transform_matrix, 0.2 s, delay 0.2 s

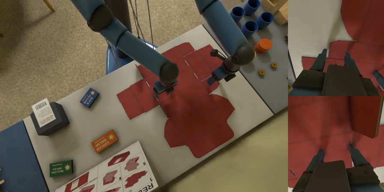R 496 -55 15, 0 0 -100, -5 -100 0, 80. L 588 187 31, -1 -7 -100, -5 -100 7, 56. Base. Camera 663 -248 804, -24 12 -96, 53 85 -3
right matrix: 0.999 -0.048 0.004 0.496 -0.048 -0.999 -0.001 -0.055 0.004 0.001 -1.000 0.015; gripper: 0.080
left matrix: 0.999 -0.045 -0.005 0.588 -0.045 -0.996 -0.074 0.187 -0.002 0.074 -0.997 0.031; gripper: 0.056
base: 0.000 0.000 0.000

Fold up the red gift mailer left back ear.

right matrix: 0.999 -0.048 0.001 0.494 -0.048 -0.999 -0.003 -0.055 0.001 0.003 -1.000 0.003
left matrix: 0.999 -0.045 -0.008 0.592 -0.045 -0.996 -0.074 0.186 -0.004 0.074 -0.997 0.028
